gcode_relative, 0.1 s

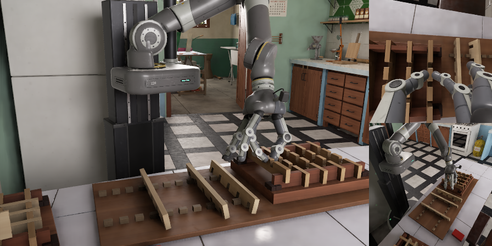R 573 106 100, 38 -19 -90, -26 -96 9, 5, tips 0 -16 174, 30 94 177, 0 13 177, -30 108 171. Base. Camera 1189 -522 415, -83 50 -26, 51 86 0

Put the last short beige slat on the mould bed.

G91 G1 X0.5 Y-0.4 Z0.1 A0.0 B0.0 C0.0 S0.0
